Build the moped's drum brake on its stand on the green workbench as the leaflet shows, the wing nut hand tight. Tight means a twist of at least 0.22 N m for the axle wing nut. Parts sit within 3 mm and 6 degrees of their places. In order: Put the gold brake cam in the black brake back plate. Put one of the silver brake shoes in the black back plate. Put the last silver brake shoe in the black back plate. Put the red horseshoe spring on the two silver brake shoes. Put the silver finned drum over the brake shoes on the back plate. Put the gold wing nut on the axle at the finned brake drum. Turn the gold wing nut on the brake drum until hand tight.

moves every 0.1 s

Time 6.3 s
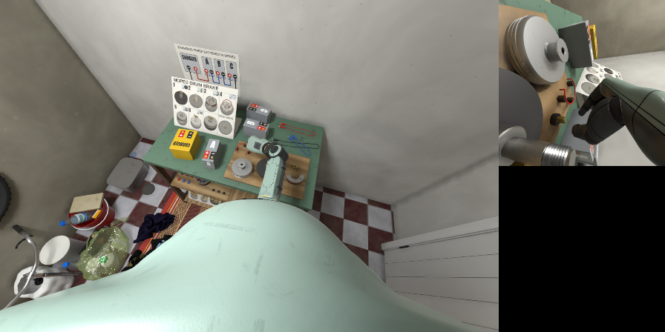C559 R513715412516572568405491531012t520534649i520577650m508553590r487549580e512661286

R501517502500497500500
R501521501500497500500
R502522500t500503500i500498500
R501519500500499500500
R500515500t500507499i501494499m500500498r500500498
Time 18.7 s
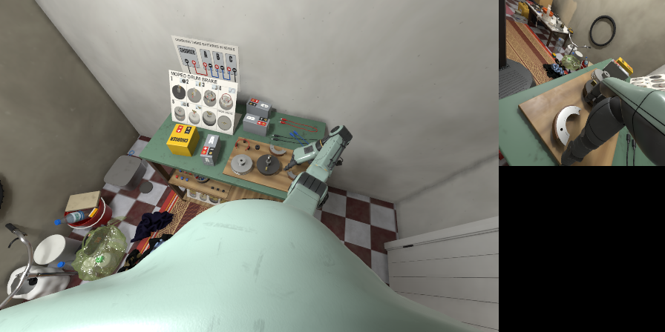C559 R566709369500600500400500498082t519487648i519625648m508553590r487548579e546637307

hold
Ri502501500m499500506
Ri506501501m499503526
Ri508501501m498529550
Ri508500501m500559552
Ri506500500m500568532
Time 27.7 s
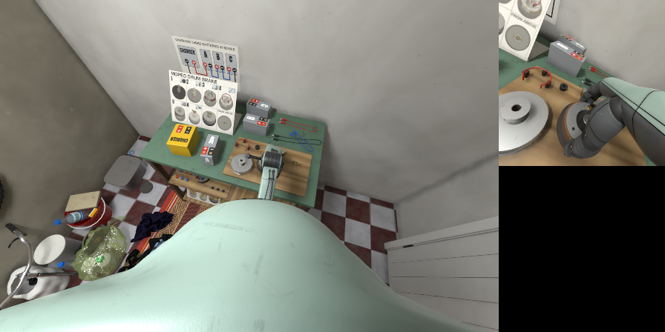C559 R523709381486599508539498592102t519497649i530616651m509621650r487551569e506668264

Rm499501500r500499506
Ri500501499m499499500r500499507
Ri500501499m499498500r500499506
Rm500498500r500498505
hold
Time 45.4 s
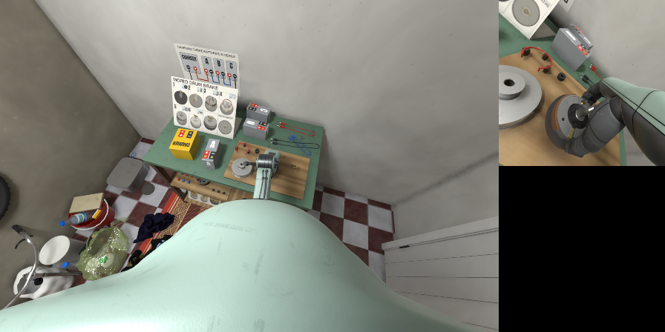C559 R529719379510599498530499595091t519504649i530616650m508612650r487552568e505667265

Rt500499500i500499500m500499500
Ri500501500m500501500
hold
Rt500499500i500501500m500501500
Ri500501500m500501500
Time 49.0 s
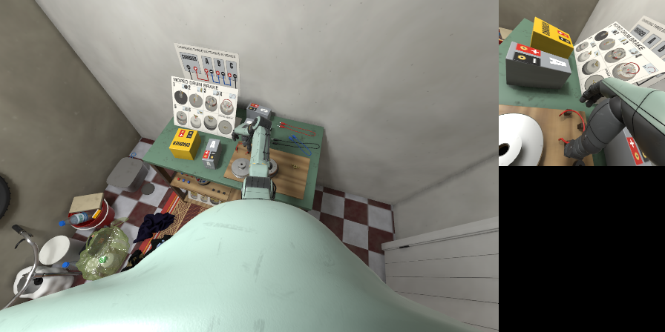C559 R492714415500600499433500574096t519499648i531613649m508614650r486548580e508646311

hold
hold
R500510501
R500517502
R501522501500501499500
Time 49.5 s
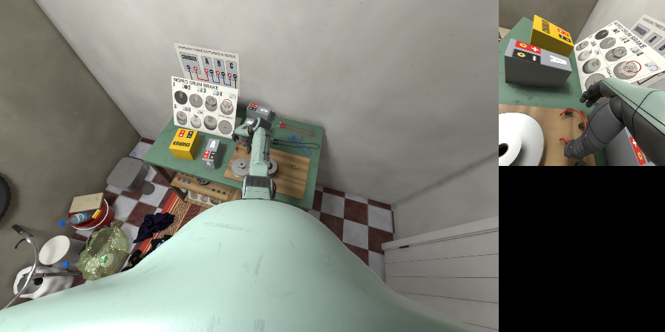C559 R492717415500600500433500575096t519499648i531613649m508614650r486548580e508646312

R501523500t500503500i500496500m500499499
R500520499t500505500i500495500m500495499
R500514500t500502500i500498500m501500500
R500508500t500506501i500496501m500497501r500500499
Rt500501500i500499500r501500500
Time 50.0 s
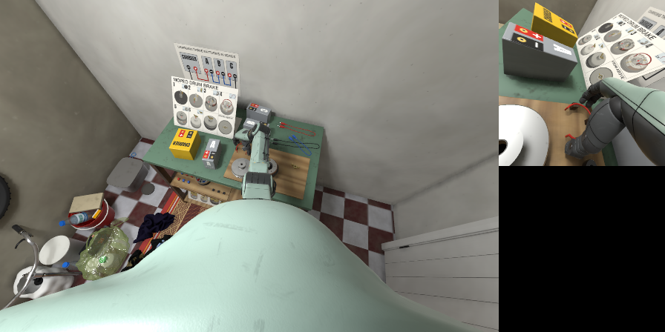C559 R493725415500600500434501575089t520503649i531610650m509612650r486548580e508644314

Rt500501500i500499500r500500501
Rt500500499i500499500m500499500r500500501
Rt500504500i500495500m500496500
Rt500507500i500492500m500493499
Ri500495500m500490499
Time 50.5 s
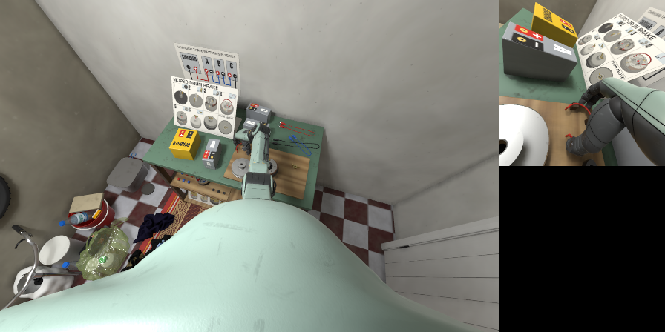C559 R493725415501600500434501575077t520508649i531603650m508604650r487548580e508644314

Rt500501500i500499500m500495500
Rt500502500i500498500m500500501
Rt500507500i500497500m500499500r500500498
Rt500511500i500495500m500497499r500500496
Rt500512500i499494500m500496499
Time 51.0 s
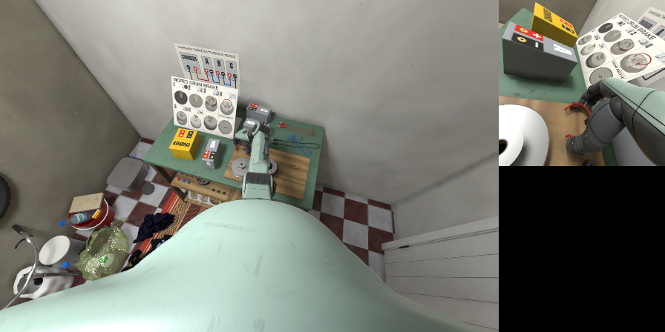C559 R493725415501600500434501575075t519509648i531603650m508603650r487548577e508644314

Rt501512500i499493500m500494499r500500496
Rr500500497
Rr500500497
Rr500500497
hold
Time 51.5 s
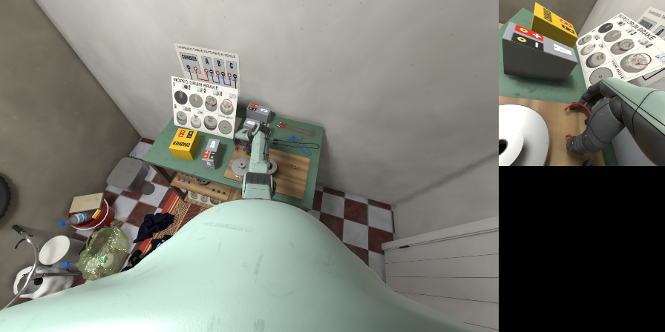C559 R493725415501600500434501575074t519509649i531602650m508602650r487549573e508644314

Rm500495500r500501497
R500502500
R500496500r500501497
R500489500
R500483500r500501498
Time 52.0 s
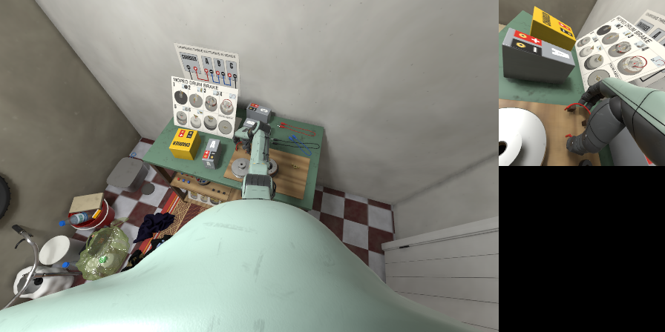C559 R493721415501600500434500575074t519509649i531602650m508602650r487550569e508645313

R500478499
R503470497
R506462495r500501499
R511459490
R516461484
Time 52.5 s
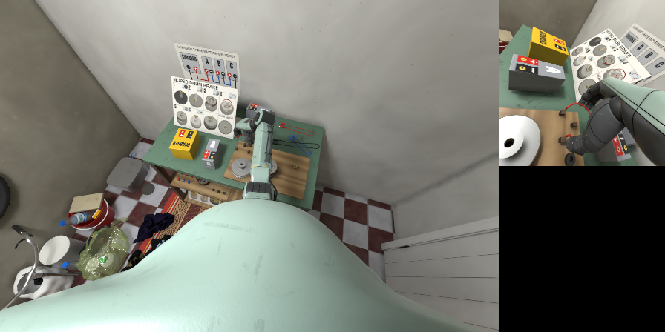C559 R496700412501600501434500575074t519509649i531602650m508602650r487551567e509649307

R522469478
R528478472
R533488468
R535497467
R535505466
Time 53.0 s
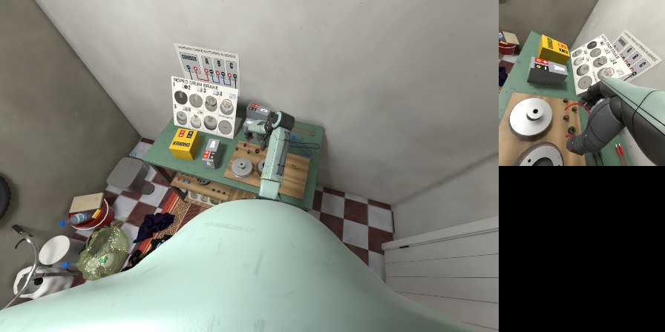C559 R513690395501600501434500575074t519509649i531602650m508602650r487551567e514656297

R535513466
R531523469
R527531474
R519537482
R511538490
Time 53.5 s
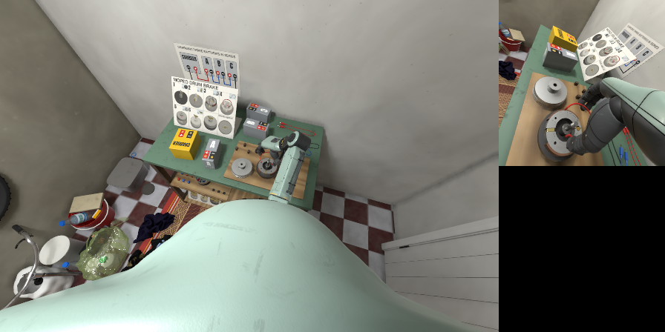C559 R527704382500600500434500575074t519509649i531602650m508602650r487551567e517661285

R505532495
R501522499500500500500
R500512500
hold
hold
hold
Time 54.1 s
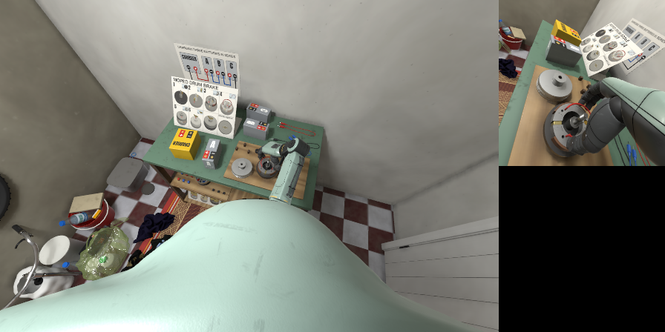C559 R527711381500600500434500575074t519509649i531602650m508602650r487551567e517661283

R499504499
R499506498499501499500
R499507498
R499507499
R499508499500500499500
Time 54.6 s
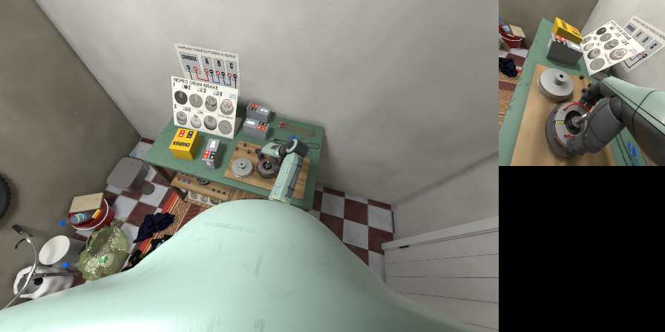C559 R527713380501600499435501576074t519509649i531602650m508602650r487551567e517662282

R499508500
R500508500
R500507500
hold
hold
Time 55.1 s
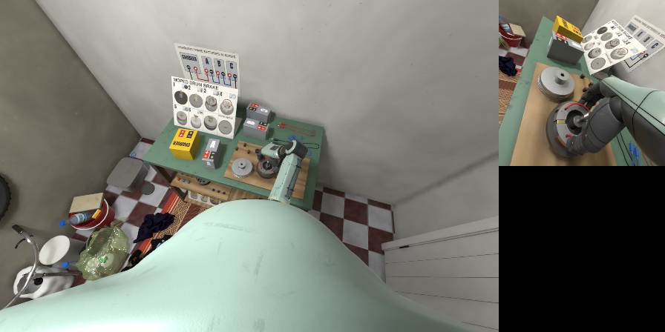C559 R527714381501600500435501576074t519509649i531602650m508602650r487551567e517662282

Rt501506500i500497500m500498500
Rt500501500i500500501m500500501
Rt500499500i500501500m500501500
hold
R500507500t500499500i500502500m500502500
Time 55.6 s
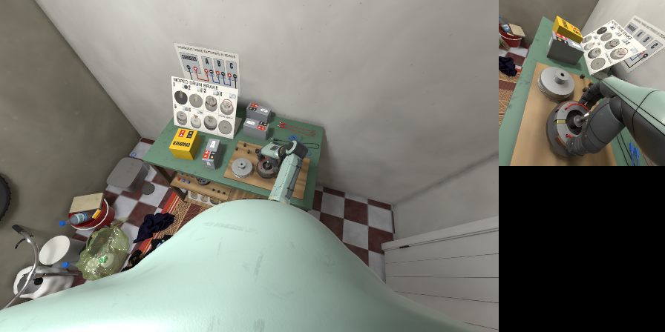C559 R527714380501600500435501576077t520507649i531603650m508602649r487551567e517662282

Ri500502500m500502500
Rt500496500i500507500m500507500r500500501
Rt500492500i500512500m500512500r500498506
Rt500493500i499514499m500513500
Rt500496500i499509499m500511500r500499506
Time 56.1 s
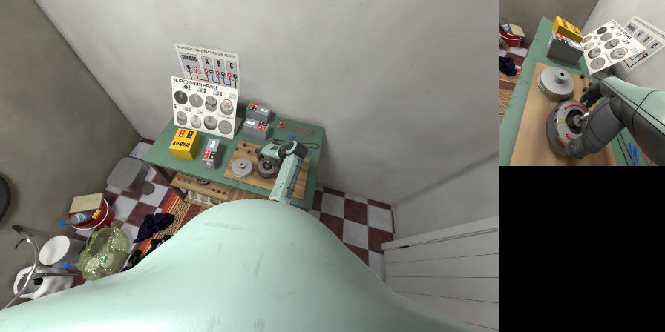C559 R527714380501600500435501576096t520499649i531615649m508613649r487549573e517662282

Ri500501500m500509501r500499507
Ri500497500m500499500
Rt500501500i500496501m500496500r500499504
Rm500495500r500500502
Ri500497501
hold
Ri500497500m500498500
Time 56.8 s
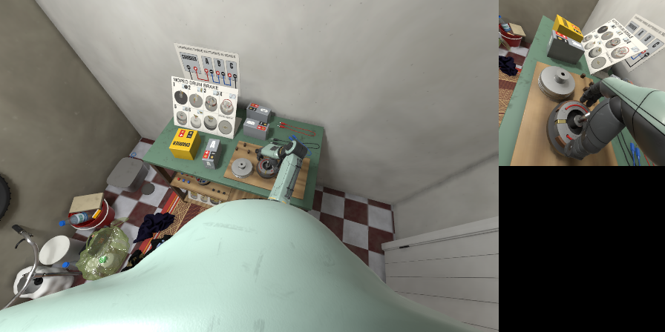C559 R527715380502600499435502576096t519499649i531614650m508614650r487549580e517662282

R500499499t500496500i500501500m500502500
R500493499t500493500i500505500m500507500
R496487500502499499500t500490499i500510500m500511500
R489483500504497496500t500491499i500507500m500510500
R481485499507495493500i500504500
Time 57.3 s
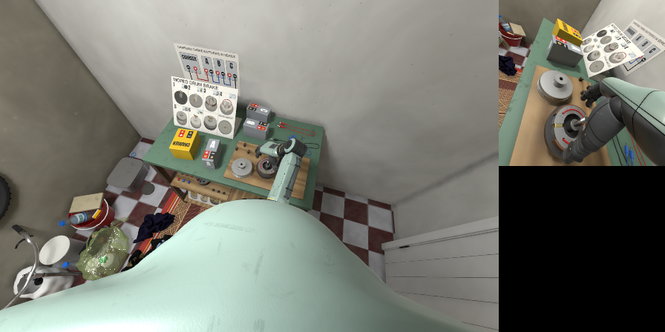C559 R525709380504600502433501574115t519489648i531622650m508623650r487549580e515663280

R476491500509493491500i500503499
R474496499511492491500
R474499499512492491500
R475502499512492491500
R475503499512492492500
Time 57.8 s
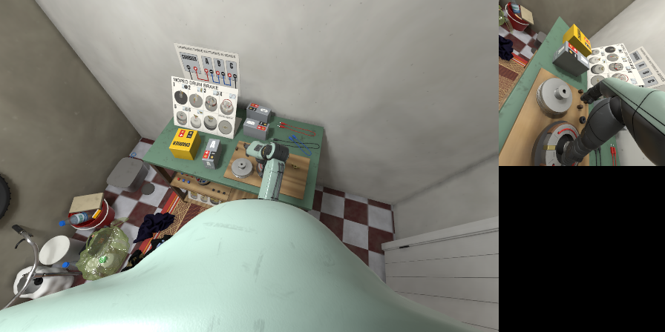C559 R512704381520595524423500564115t519487647i530621651m508626650r487549580e507666269

R475504499512492492500
R475504499512492493500
R475505498513491493500
R475506498513491493500
R477506498512492494500
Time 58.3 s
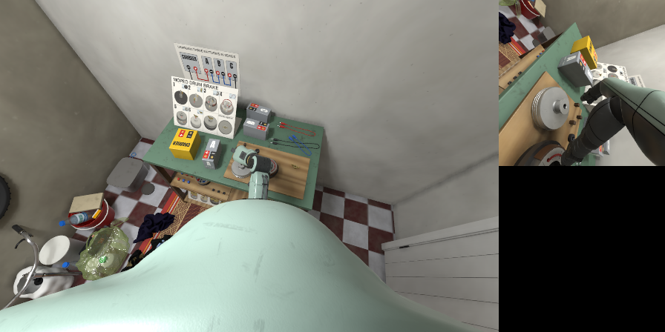C559 R498705381528583549414498551115t519487647i530621651m508626650r487549580e503668257

R480507499511493495500
R485510499509495496500
R491513499506497498500
R495511500503498500500
hold
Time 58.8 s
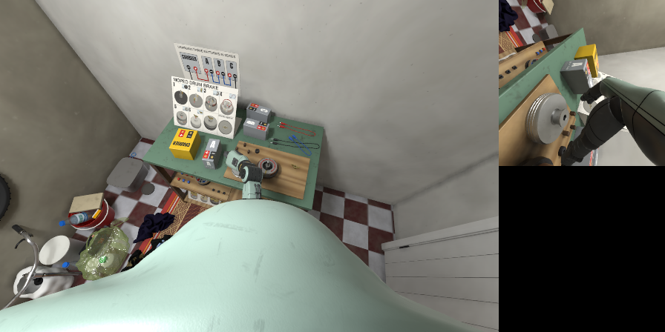C559 R491708382528573562410497543115t519487647i530621651m508626650r487549580e502669250

hold
hold
Rm500499500
Ri497505498m499482500
Ri493505498m498445482
Ri492505498m499435458
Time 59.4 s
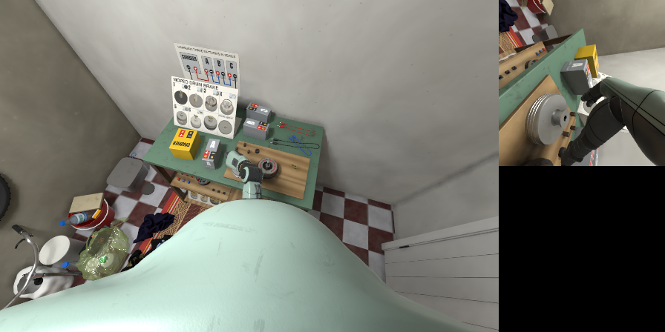C559 R491708382528573562410497543106t519487647i527621650m507603648r487549580e502669250

Ri492504498m501449444
Rm502479458
hold
Rm500499494
hold
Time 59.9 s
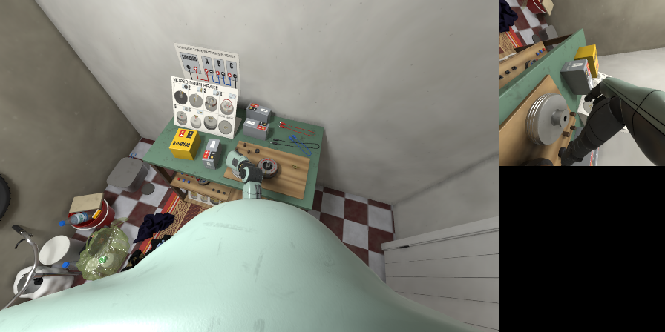C559 R491708382528573562410497543083t519487647i519625648m508553591r487549580e502669250

R500507500t500503501i500497501m500500499
R500514500t500507502i500493502
R500521501t500510501i500490501
R501526501t500511501i500489501
R501525500t500510500i500490500
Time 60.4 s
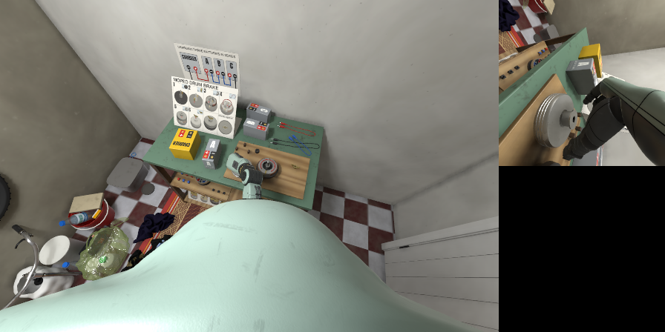C559 R491715382528573562410497543067t520497649i519614650m508553590r487549580e502669251

R500520499t500509500i500490500
R500513500t500509500i500490500
Rt500509500i500489500
R500503500500500499500t500509500i500489500
Rt500509500i500489500
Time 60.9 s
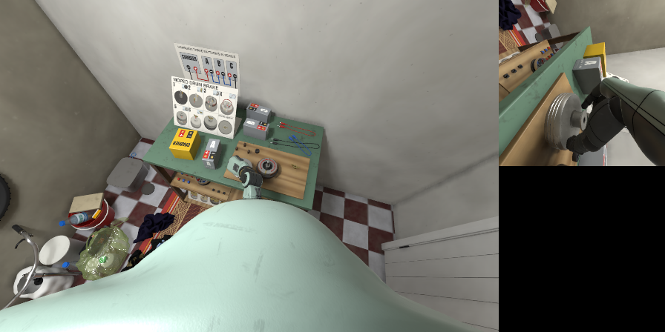C559 R491720382528573562410498543046t520511649i519598650m508553590r487549580e502669251

Rt500508500i500489500
Rt500508500i500489500
Rt500509500i501489500
Rt500510500i501489500
Rt500511500i501494500
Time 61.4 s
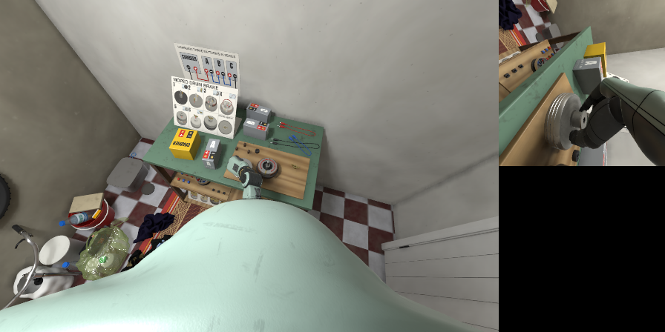C559 R491720382528573562410498543024t519524649i520581650m508553590r487549580e502669251

Rt500511500i500499500
Rt500511499
Rt500504498i501491498m500500499r500500499
Rt501511496i503481495m500500496r500500497
Rt502518494i504473492r500500496
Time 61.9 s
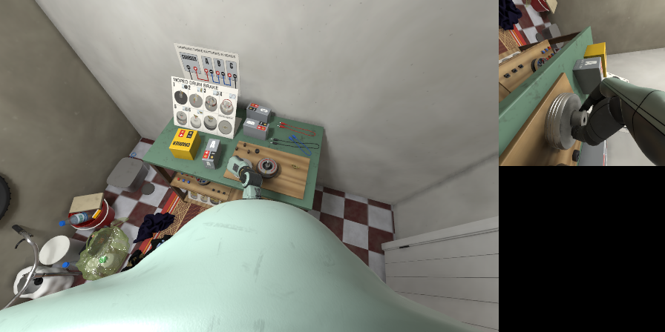C559 R491720382528573562410498543016t520531649i521579650m508553588r487549579e502669251

Rt502521494m500500496
Rt501523494m500500496r500500497
Rt501520495i503481494m500500496r500500497
Rt500513497i502487497m500500496r500500497
Rt500510498i501490498m500500496r500500497
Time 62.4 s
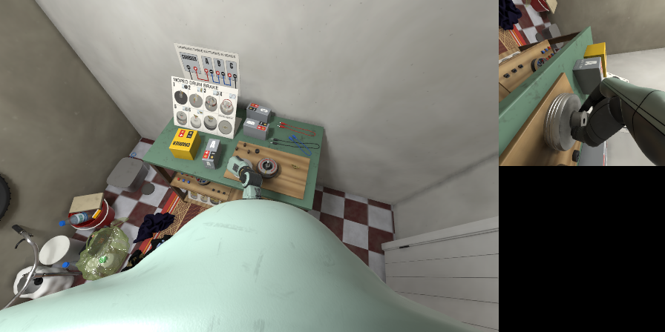C559 R491720382528573562410498543016t520530649i521577650m508553582r487549573e502669251

Rm500500496r500501497
Rm500500497r500501497
Ri502489497m500500497r500501497
R500502500
R500496500m500501498r500501498
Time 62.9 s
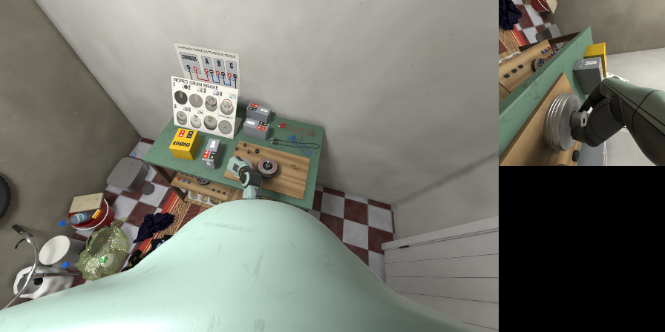C559 R491720382528573562410498543016t520530649i521578650m508553577r487550569e502669251

R500488500
R501479500t500513497i502487496r500502499
R502471499t500515496i502484495
R505463500500501500500t500518496i502482495
R509459500500502500500t501520495i503481494
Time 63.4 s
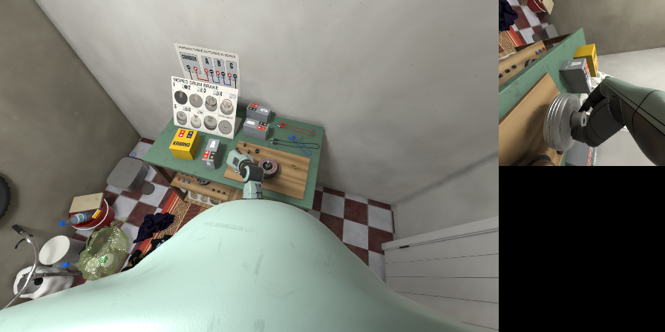C559 R493704382529573562410498544016t520530649i521577650m508554576r487552568e502669250

R518460500500504500500t501522494i503479493
R526464499500506500500t501523494i503477492
R535475498500508500500i503477492
R542487498500510500500
R546497499500511500500
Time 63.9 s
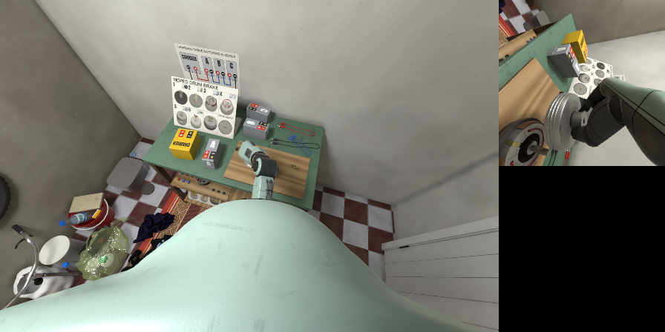C559 R511689380536573558417497556016t520531649i521577650m508554576r487552568e503669252

R546504499500510500500
R538512498500508500500
R527519498500507499500
R514521499
R504518499
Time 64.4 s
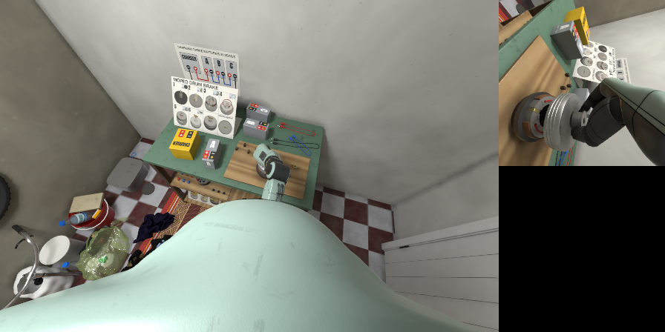C559 R527696380543573553424497565016t520531649i521577650m508554576r487552568e503669252

R499511500
hold
hold
R500502499
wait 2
R499504500501500500500
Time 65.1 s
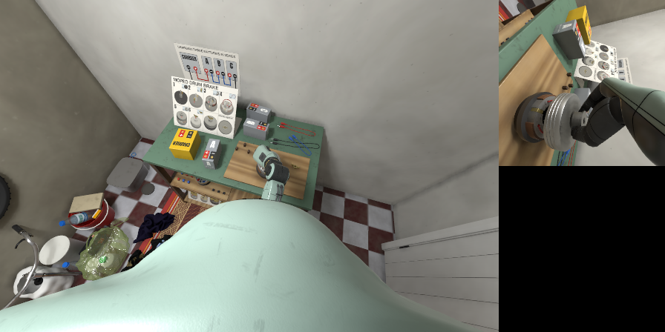C559 R527697379543573553424498565016t520531649i521577650m508554576r487552568e503669251

R499507500503500499500
R499509499
R499510499501500500500
R500509500
R500510500
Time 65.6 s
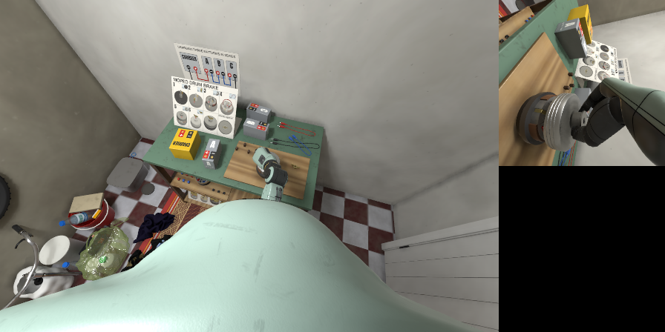C559 R526701380544571555424496565016t520531649i521577650m508554576r487552568e503669249

R500511500
R500513499
R500513499
R499514499
R499514499
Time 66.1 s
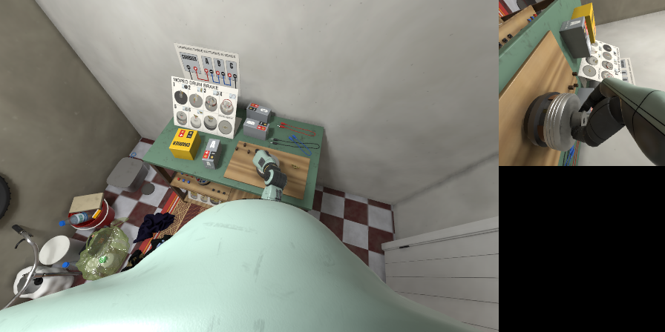C559 R526707380544571555424496565016t520531649i521577650m508554576r487552568e503669249

R500513500
R500511499
R500508499
R500506499
hold
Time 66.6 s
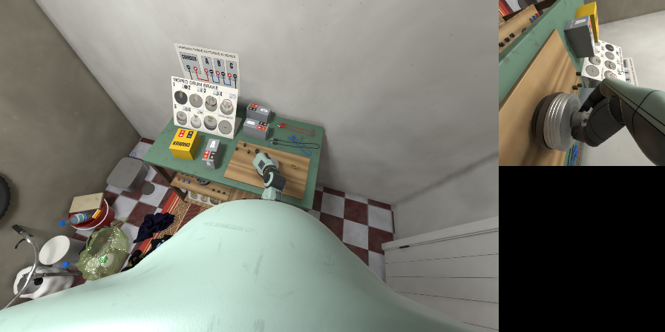C559 R527711380544571555424496565016t519531649i521577650m508554576r487552568e502669249

hold
R500503500t501511498i502488497
Rt500499500i500499500
Ri500501500
hold
Rt500500499i500500499
Rt500499500i500501500
Rt500495500i499505500m500500501r500500501
Rt500491500i499511500m500499506r500498505
Rt500490500i499512499m500498509r500497508
